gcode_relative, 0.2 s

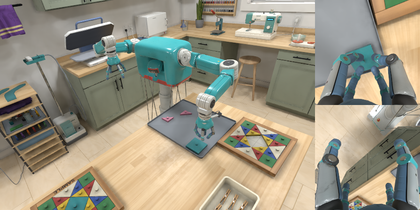R 418 -39 276, 0 0 -100, 0 100 0, 126, tips 0 -73 123, 72 0 123, 0 72 123, -72 0 123. L 389 623 79, 0 1 -100, -38 93 1, 26, tips 0 20 123, 19 0 123, 0 -19 123, -20 0 123. Base. Camera 1013 979 766, -56 -61 -56, -69 72 -10

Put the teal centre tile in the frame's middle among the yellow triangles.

T1 G91 G1 X0.3 Y0.0 Z-0.1
T2 G91 G1 X16.9 Y-18.0 Z-5.4 A-0.2 B0.1 C-3.8 S25.8
